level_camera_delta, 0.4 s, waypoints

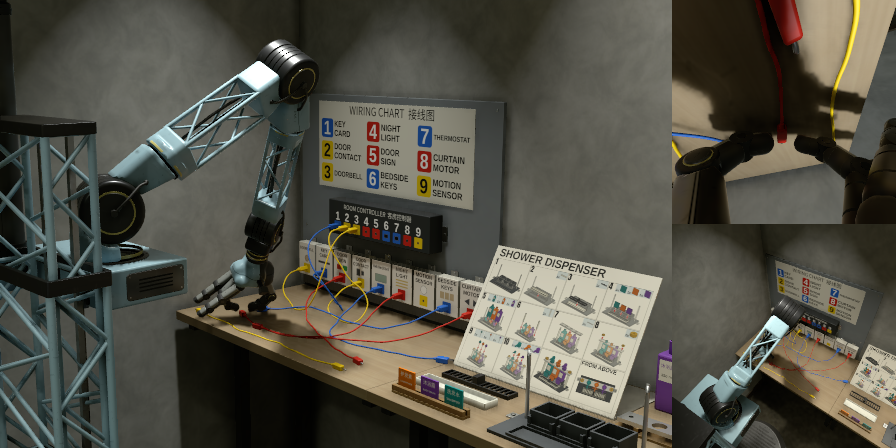R -256 678 2332, -25 90 35, -92 -11 -39, 24, tips 0 -24 158, 30 125 157, 0 23 160, -30 123 159. Base. Camera 700, 0 18 98, 100 0 0

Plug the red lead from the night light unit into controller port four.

R501515499500501500501t500500500i500501499m500500500r500503497
